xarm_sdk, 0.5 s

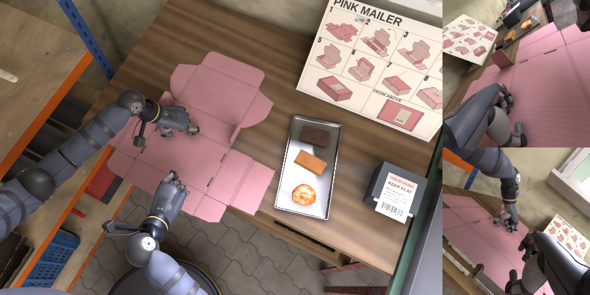R 419 49 56, 37 7 -93, 91 17 37, 26, tips 16 19 107, 16 76 107, 6 44 74, -10 40 66, -22 39 60. L 595 138 -3, -1 3 -100, -50 86 3, 25, tips 16 -19 106, 17 -74 105, 6 -43 75, -10 -40 66, -21 -39 60. Base. Camera 289 -228 981, 31 22 -93, 46 -89 -6
right.set_servo_cartesian([418.6, 49.4, 56.2, 158.0, -0.1, 100.8])
right.set_gripper_position(231)
right.move_thumb(16.5, 18.5, 106.7)
right.move_index(16.2, 75.7, 107.3)
right.move_middle(6.1, 43.5, 74.3)
right.move_ring(-10.2, 40.3, 66.5)
right.move_little(-21.7, 39.1, 59.8)
left.set_servo_cartesian([594.8, 138.4, -3.0, 178.1, 0.5, -149.9])
left.set_gripper_position(219)
left.move_thumb(16.0, -19.1, 105.9)
left.move_index(16.7, -74.2, 105.0)
left.move_middle(6.1, -43.4, 74.7)
left.move_ring(-9.8, -40.1, 66.4)
left.move_little(-20.8, -39.3, 59.6)
base.move(0.0, 0.0, 0.0)

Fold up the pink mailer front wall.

right.set_servo_cartesian([408.1, 53.7, -4.8, 152.3, -0.2, 99.5])
right.move_index(16.0, 75.5, 107.2)
right.move_middle(6.1, 43.2, 74.6)
right.move_ring(-10.3, 39.7, 66.4)
right.move_little(-21.2, 38.3, 59.9)
left.set_servo_cartesian([592.9, 139.3, -21.8, 177.2, 0.0, -150.4])
left.set_gripper_position(238)
left.move_thumb(15.6, -18.1, 106.6)
left.move_index(15.7, -76.2, 109.5)
left.move_middle(6.1, -43.2, 74.7)
left.move_ring(-9.9, -40.5, 66.4)
left.move_little(-21.3, -39.4, 59.6)
